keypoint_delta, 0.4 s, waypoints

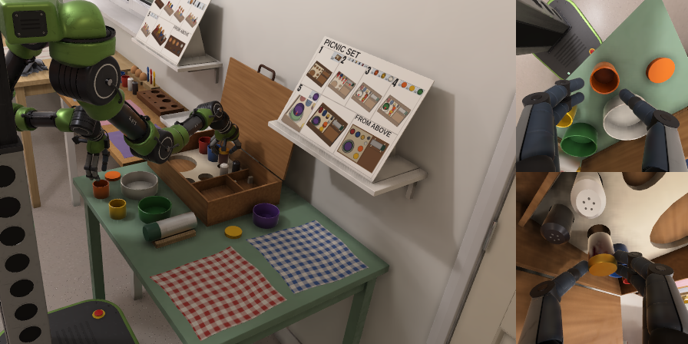R -49 927 1778, -7 88 47, -100 -5 -4, 35, tips 0 -26 145, 12 25 147, -12 26 147. L -468 927 1543, 0 100 0, 22 0 98, 50, tips 0 34 145, 12 -33 146, -12 -33 146. Base. Camera 1027, 4 49 87, 100 -9 0

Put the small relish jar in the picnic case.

R501504500485498499515500500t500510497i500491498m500491498 L500500499501500505499500497t500500500i500500500m500500500 B500500500
